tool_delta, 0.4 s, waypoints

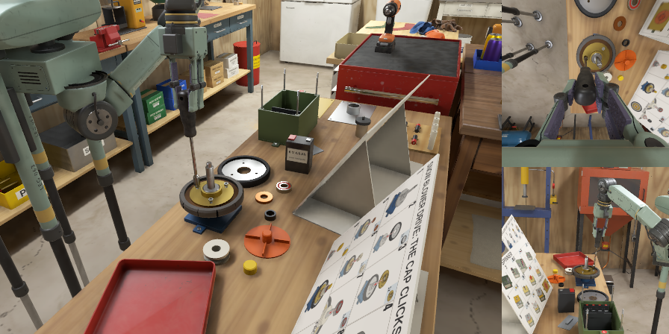R -142 285 737, -2 99 -17, 92 -5 -39, 31. Base. Camera 570, -1 53 85, 100 2 0

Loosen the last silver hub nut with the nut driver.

R501500493506499576491 B500500500
